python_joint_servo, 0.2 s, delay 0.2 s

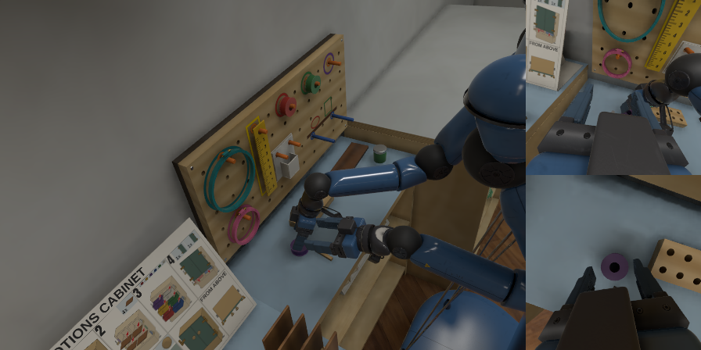R joints -41 32 64 -4 -75 12, 559 175 62, 30 17 -94, 48 -88 0, 69. L joints 5 -35 138 -6 -26 6, 433 257 228, 96 13 -24, 13 -99 0, 69. Torso joints 664. Base. Camera 37 819 1016, 53 -56 -64, -80 -57 -17
right.servo_j([-0.708, 0.554, 1.109, -0.068, -1.317, 0.210])
right.gripper.move(0.069)
left.servo_j([0.090, -0.618, 2.400, -0.099, -0.458, 0.099])
left.gripper.move(0.069)
torso.move(0.664)
base.move(0.000, 0.000, 0.000)

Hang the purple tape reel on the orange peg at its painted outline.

right.servo_j([-0.708, 0.558, 1.048, -0.069, -1.260, 0.214])
left.servo_j([0.091, -0.617, 2.399, -0.099, -0.457, 0.099])
